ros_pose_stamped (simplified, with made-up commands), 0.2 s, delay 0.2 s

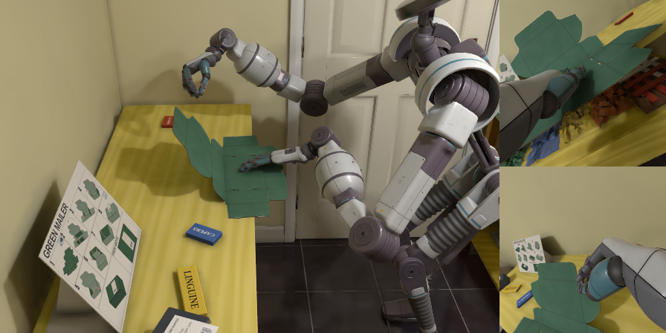R 876 -189 1048, -12 80 -59, 99 14 -1, 0, tips 21 50 152, 30 65 154, 6 64 154. L 603 -38 755, 28 -1 -96, -96 3 -28, 35, tips 73 -128 92, 37 -178 119, 6 -188 126. Base. Camera 700 1724 1902, 0 -85 -52, -100 1 -1
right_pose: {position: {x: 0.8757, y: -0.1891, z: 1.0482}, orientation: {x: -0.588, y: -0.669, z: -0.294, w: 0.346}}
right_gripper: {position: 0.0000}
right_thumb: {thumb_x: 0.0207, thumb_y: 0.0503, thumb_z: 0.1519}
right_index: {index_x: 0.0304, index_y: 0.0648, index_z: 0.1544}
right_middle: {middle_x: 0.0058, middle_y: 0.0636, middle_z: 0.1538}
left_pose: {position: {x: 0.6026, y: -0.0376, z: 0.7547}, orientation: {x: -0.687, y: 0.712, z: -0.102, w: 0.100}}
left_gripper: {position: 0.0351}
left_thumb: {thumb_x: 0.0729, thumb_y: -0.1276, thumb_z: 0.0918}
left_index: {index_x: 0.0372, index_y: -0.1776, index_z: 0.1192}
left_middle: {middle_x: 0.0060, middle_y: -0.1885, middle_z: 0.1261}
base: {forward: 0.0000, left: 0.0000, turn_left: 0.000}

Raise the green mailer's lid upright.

right_pose: {position: {x: 0.8771, y: -0.2355, z: 1.0481}, orientation: {x: -0.629, y: -0.702, z: -0.205, w: 0.265}}
right_thumb: {thumb_x: 0.0216, thumb_y: 0.0521, thumb_z: 0.1513}
right_index: {index_x: 0.0301, index_y: 0.0621, index_z: 0.1535}
right_middle: {middle_x: 0.0058, middle_y: 0.0637, middle_z: 0.1538}
left_pose: {position: {x: 0.6068, y: -0.0374, z: 0.7944}, orientation: {x: -0.688, y: 0.715, z: -0.087, w: 0.083}}
left_gripper: {position: 0.0295}
left_thumb: {thumb_x: 0.0728, thumb_y: -0.1278, thumb_z: 0.0918}
left_index: {index_x: 0.0382, index_y: -0.1776, index_z: 0.1195}
left_middle: {middle_x: 0.0072, middle_y: -0.1803, middle_z: 0.1349}
